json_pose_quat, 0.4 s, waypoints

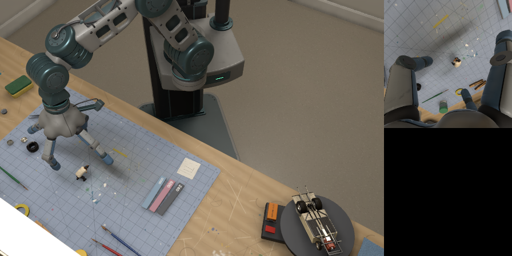R 416 -399 917, 12 -9 -99, 80 -58 15, 101, tips 0 -59 158, 124 0 138, 0 61 158, -124 0 138. Camera 1000 -190 1758, -56 13 -82, 22 97 0
{"arm": {"position": [0.416, -0.399, 0.917], "rotation": [0.066, 0.889, 0.451, 0.033], "gripper": 0.101, "thumb": [0.000, -0.059, 0.158], "index": [0.124, 0.000, 0.138], "middle": [0.000, 0.061, 0.158], "ring": [-0.124, 0.000, 0.138]}}

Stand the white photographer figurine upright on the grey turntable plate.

{"arm": {"position": [0.440, -0.395, 0.909], "rotation": [0.066, 0.700, 0.708, 0.063], "gripper": 0.065, "thumb": [0.000, -0.039, 0.158], "middle": [0.000, 0.042, 0.158], "ring": [-0.124, 0.000, 0.139]}}
